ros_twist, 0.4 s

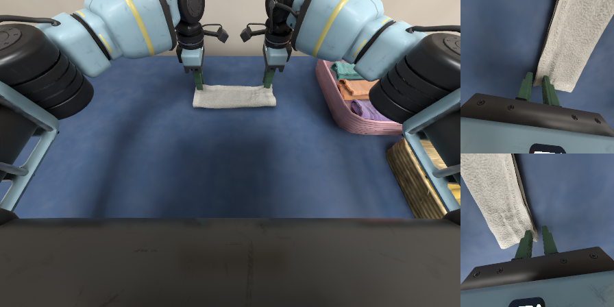R 680 -124 34, 2 0 -100, 100 0 2, 20. L 673 103 34, 1 0 -100, -100 -1 -1, 20. Base. Head 0 61. Camera 214 0 373, 48 0 -87, 0 -100 0

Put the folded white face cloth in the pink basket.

right_twist: {linear: {x: 0.050, y: 0.000, z: 0.012}, angular: {x: 0.02, y: -0.26, z: 0.00}}
right_gripper: {position: 0.020}
left_twist: {linear: {x: 0.050, y: 0.000, z: 0.012}, angular: {x: 0.00, y: -0.25, z: 0.00}}
left_gripper: {position: 0.020}
cmd_vel: {linear: {x: 0.000, y: 0.000}, angular: {z: 0.000}}
head: {pan: 0.00, tilt: 0.00}
